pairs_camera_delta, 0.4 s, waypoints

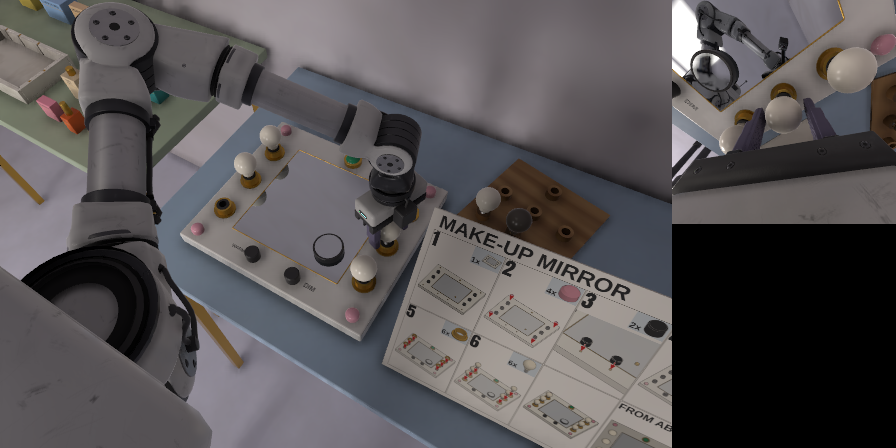R 93 13 823, 6 54 84, 80 -53 28, 53. Base. Camera 787, -6 -55 -83

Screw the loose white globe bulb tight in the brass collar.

position x=-1 y=+0 z=+0 rotation rx=+0.0 ry=+0.0 rz=+0.1 grip=-13 | base forward=+0 left=+0 turn_left=+0.0
